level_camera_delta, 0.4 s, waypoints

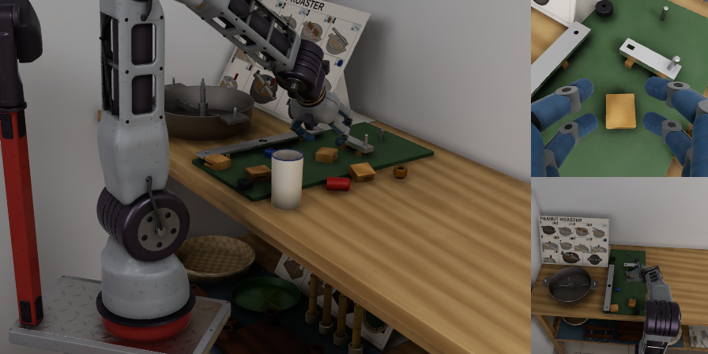R 136 581 1650, 27 71 65, 93 -2 -36, 45, tips 18 -30 147, 18 31 146, -18 30 146, -18 -30 146. Camera 656, 1 38 92, 100 -2 0

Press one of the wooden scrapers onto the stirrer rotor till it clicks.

R501525501500500500501t500500500i500500500m500500500r500501500
